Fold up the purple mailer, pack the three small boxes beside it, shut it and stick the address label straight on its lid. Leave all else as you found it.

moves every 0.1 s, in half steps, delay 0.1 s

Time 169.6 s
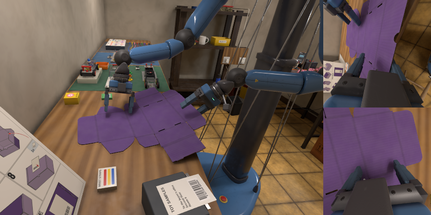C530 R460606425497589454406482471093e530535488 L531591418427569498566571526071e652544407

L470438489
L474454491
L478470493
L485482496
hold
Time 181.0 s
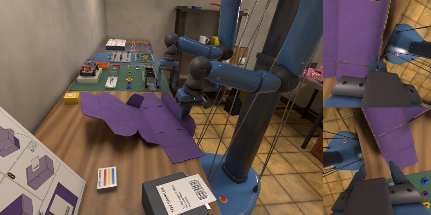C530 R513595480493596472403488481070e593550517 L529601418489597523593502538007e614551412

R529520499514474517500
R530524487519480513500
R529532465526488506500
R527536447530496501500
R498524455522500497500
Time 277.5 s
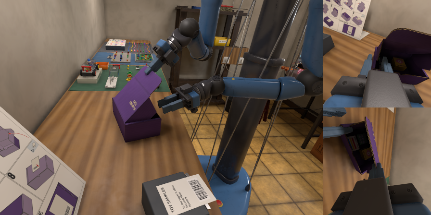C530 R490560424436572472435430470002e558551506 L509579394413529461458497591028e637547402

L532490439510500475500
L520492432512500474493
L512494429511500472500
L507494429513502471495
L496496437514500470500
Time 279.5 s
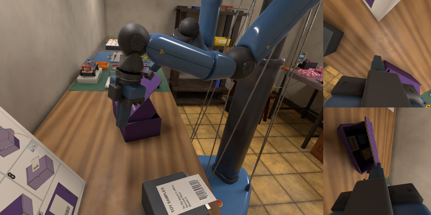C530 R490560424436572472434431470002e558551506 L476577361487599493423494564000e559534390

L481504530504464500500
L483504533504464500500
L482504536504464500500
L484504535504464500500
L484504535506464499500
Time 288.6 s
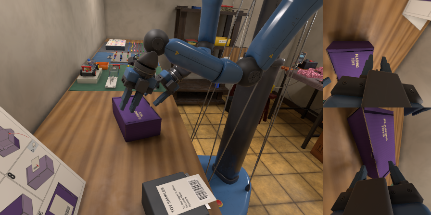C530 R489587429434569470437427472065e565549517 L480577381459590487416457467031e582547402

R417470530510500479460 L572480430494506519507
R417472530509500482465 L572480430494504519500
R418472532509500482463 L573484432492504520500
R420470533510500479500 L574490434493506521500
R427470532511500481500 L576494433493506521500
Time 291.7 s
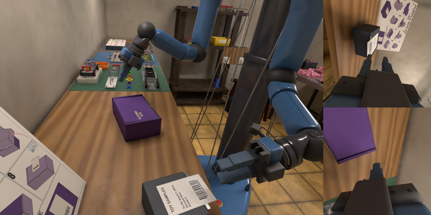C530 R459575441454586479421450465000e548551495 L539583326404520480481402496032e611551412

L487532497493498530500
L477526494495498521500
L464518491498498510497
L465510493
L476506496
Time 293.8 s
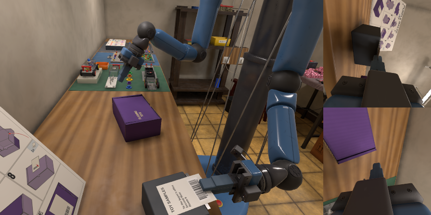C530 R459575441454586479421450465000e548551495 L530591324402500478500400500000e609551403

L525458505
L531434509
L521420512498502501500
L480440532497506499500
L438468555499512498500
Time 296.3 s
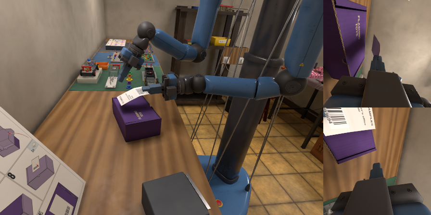C530 R459575441454586479421450465000e548551495 L487575422404509475492400496000e614551405

L500564500503502492500
L499536498
L500514500
hold
hold
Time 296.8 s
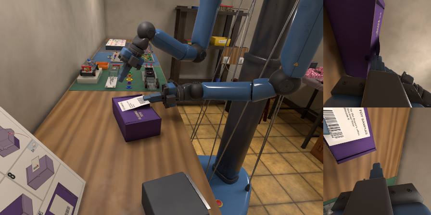C530 R459575441454587479421450465000e548551495 L487587422404513475488401495000e612551406

L502500499
R502502495
R512506461502500495500 L497500499
R521510425504500491500
R524514410505498488500 L497500499
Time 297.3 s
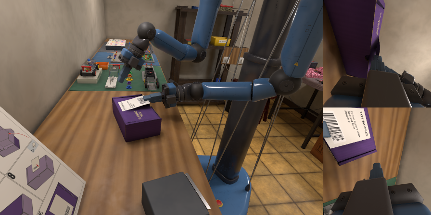C530 R460576436456588480420452464000e545551492 L487587422404513475487401495000e612551406

R527516411505498488500 L497500499
R527524415505500488500 L497500499
R521534427504500489500
R513546458
R506552486
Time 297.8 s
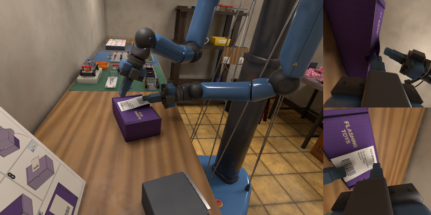C530 R467584413465593484416462462000e539548481 L486587422404514475487401495000e612551406

R502542499500500500500
R501526502 L501498502500500500514
R500514500 L500496500
L500494500
L500494500
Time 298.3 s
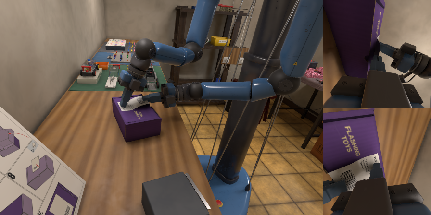C530 R467590413465592484416461462000e539548481 L486586422404513475487401495014e612551406

L505494497
L534494479
L564492454
L572490433
R501510502 L560486423500498500523
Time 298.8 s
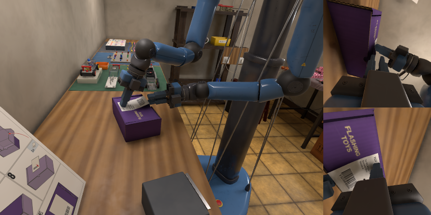C530 R467590413465592484416461462000e539548481 L496584416404514475487401495014e625550402

R506494504 L541472417500490500500
R515480508 L528456412500484500540
R530480516 L524446414500482500540
R546494524 L525444416500482500540
R538516519 L525444416498482501535
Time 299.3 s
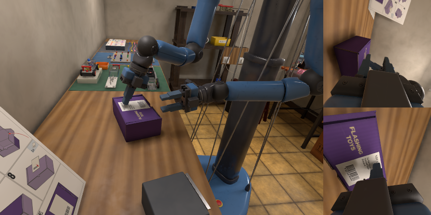C530 R472588415466593485416462462000e543550485 L506574392407514465487401493053e639547404

R517530507 L522448420499482503500
R503524501 L513468451501488502500
L502490481
hold
R500510500
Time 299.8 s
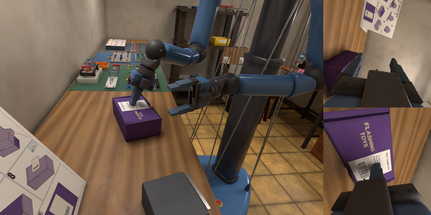C530 R476590417465592484416461462000e545550487 L510565379411514456489401492080e641546409

R506494504
R514480506 L498500501
R531480513
R546494521
R536516518
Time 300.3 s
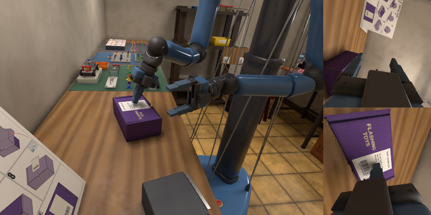C530 R481588419465593484416462462000e549551492 L510565379411514456489401491080e641546408

R516532510
R505526502
hold
hold
hold
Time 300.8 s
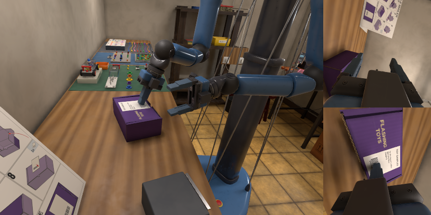C530 R484591421465592484416461462000e551551494 L510565379411513456489401492080e641546408

hold
L498502496
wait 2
L497500499
hold
R500506500501500497510
R497476504501500497507
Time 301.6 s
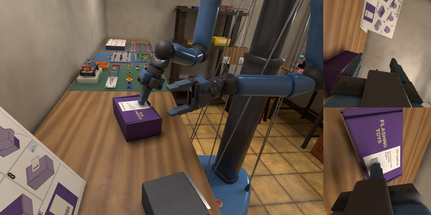C530 R484591421465592484416461462000e551551494 L510565379411513456489401492080e641546408

R491440513499500498523
R476430532
R465442555500500500540
R459448565502500499538
R459450565500500500540
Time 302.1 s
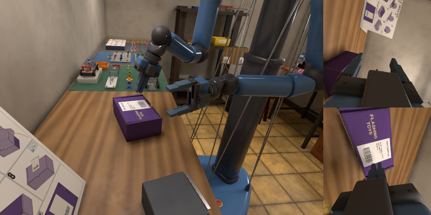C530 R479577430466593484416462462021e549551494 L510565379411514456489401492080e641546408

R458452563500500500533
R458454563502500499538
R458452563
R461454560
R476472537
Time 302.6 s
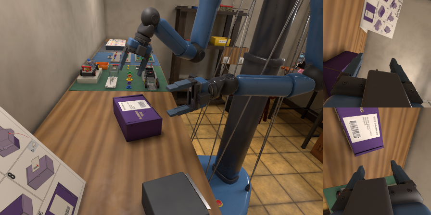C530 R467563447466593484416463462080e544550493 L510565379411514456489401492080e641546408

R493490513
hold
hold
hold
hold
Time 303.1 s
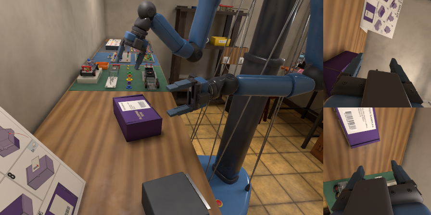C530 R465561451466593485416463462080e543550493 L510565379411514456489401492080e641546408

hold
hold
hold
R500500500
hold
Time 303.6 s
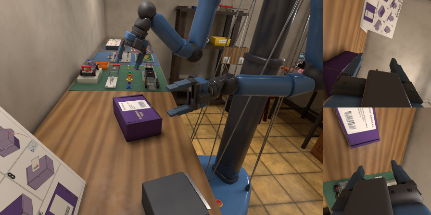C530 R465561451466593485416463462080e543550493 L510565379411514456489401492080e641546408

hold
hold
hold
hold
hold
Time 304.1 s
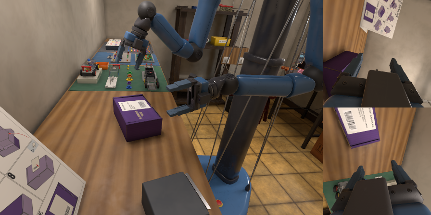C530 R465561451466593485416463462080e543550493 L510565379411514456489401492080e641546408

done
